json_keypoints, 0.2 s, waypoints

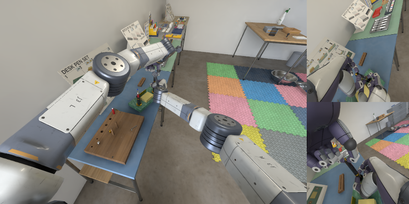R 797 154 871, 57 70 -43, 77 -63 0, 0, tips 18 36 106, 19 56 108, 7 45 63, -10 43 56, -22 42 51. L 791 148 939, 1 3 -100, -70 -71 -3, 1, tips 18 -35 106, 19 -58 109, 7 -44 69, -10 -40 61, -21 -40 56. Head 12 44. Camera 130 17 1348, 71 15 -69, 20 -98 0
{"right": {"points": [728.7, 70.8, 923.2, 789.4, 160.7, 871.0, 804.9, 148.1, 871.0], "thumb": [18.0, 36.2, 106.0], "index": [19.0, 55.7, 108.0], "middle": [6.6, 45.1, 63.1], "ring": [-9.9, 43.1, 55.8], "little": [-21.9, 42.0, 51.1]}, "left": {"points": [789.6, 145.1, 1058.6, 783.6, 140.7, 938.4, 798.4, 155.6, 939.0], "thumb": [18.4, -34.8, 106.3], "index": [18.7, -57.6, 109.0], "middle": [6.8, -44.0, 68.7], "ring": [-9.5, -40.0, 61.3], "little": [-20.7, -40.0, 55.6]}, "head": [0.206, 0.763]}

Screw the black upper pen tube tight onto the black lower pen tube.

{"right": {"points": [729.3, 69.6, 923.2, 789.3, 159.6, 870.2, 804.8, 147.0, 870.3], "thumb": [22.5, 60.3, 91.1], "index": [25.7, 31.5, 85.0], "middle": [6.6, 44.3, 62.9], "ring": [-10.0, 43.4, 55.5], "little": [-21.2, 41.3, 51.2]}, "left": {"points": [789.5, 145.4, 1057.4, 783.3, 142.4, 937.2, 799.5, 154.2, 937.7], "thumb": [21.2, -60.1, 88.9], "index": [24.3, -31.3, 87.5], "middle": [6.8, -44.1, 64.0], "ring": [-9.5, -40.9, 56.7], "little": [-21.0, -40.8, 52.4]}}
